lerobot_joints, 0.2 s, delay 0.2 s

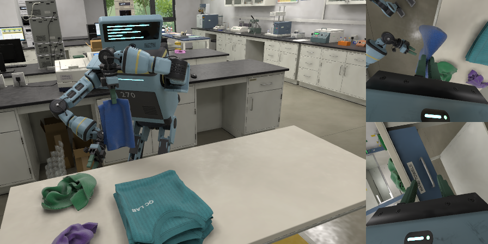R joints 88 29 -115 107 -19 -74 22, 515 -86 741, 89 15 -43, -42 -6 -90, 50. L joints 135 23 -84 92 109 -103 23, 478 77 1113, -1 1 -100, 76 65 0, 8. Torso joints 408. Base. Camera 1608 795 1516, -88 -29 -37, -31 95 -3
{"right_j1.pos": 87.5, "right_j2.pos": 28.7, "right_j3.pos": -115.0, "right_j4.pos": 106.9, "right_j5.pos": -18.7, "right_j6.pos": -74.0, "right_j7.pos": 21.7, "right_grip.pos": 46, "left_j1.pos": 135.4, "left_j2.pos": 22.6, "left_j3.pos": -83.8, "left_j4.pos": 92.3, "left_j5.pos": 108.6, "left_j6.pos": -102.8, "left_j7.pos": 22.9, "left_grip.pos": 7, "t1.pos": 407.7, "forward.pos": 0.0, "left.pos": 0.0, "turn_left.pos": 0.0}

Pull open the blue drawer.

{"right_j1.pos": 85.1, "right_j2.pos": 22.3, "right_j3.pos": -115.9, "right_j4.pos": 88.4, "right_j5.pos": -29.0, "right_j6.pos": -63.8, "right_j7.pos": 30.4, "right_grip.pos": 46, "left_j1.pos": 135.4, "left_j2.pos": 22.6, "left_j3.pos": -83.8, "left_j4.pos": 92.3, "left_j5.pos": 108.6, "left_j6.pos": -102.8, "left_j7.pos": 22.7, "left_grip.pos": 5, "t1.pos": 408.0, "forward.pos": 0.1, "left.pos": 0.2, "turn_left.pos": 0.0}
